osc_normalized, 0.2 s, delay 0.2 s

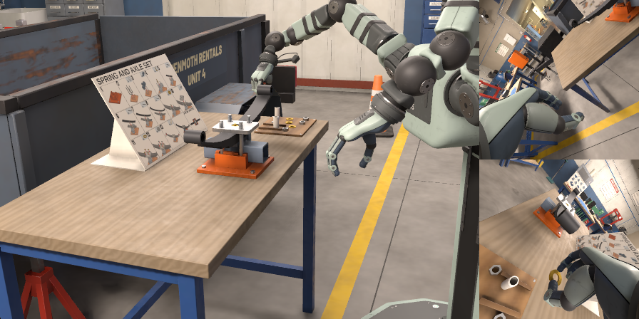R 433 -527 920, 2 1 -100, 69 72 2, 11, tips 14 22 91, 15 54 92, 5 38 54, -8 35 48. L 433 379 999, 0 0 -100, -97 25 0, 40, tips 37 -22 103, 17 -75 105, 6 -75 107, -11 -74 102. Base. Camera 791 1357 1388, -13 -93 -34, -99 15 -3

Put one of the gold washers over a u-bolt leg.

[0.189, 0.190, 0.061, 0.000, 0.000, 0.000, 1.00, 0.000, 0.000, 0.000, 0.000, 0.000, 0.000, 0.000, 0.000, 0.000, 0.000, 0.000, 0.000, 0.000, 0.000, 0.000, 0.000, 0.000, 0.000, 0.01, 0.000, 0.000, 0.000, 0.000, 0.000, 0.000, 0.000, 0.000, 0.000, 0.000, 0.000, 0.000, 0.000, 0.000, 0.000]
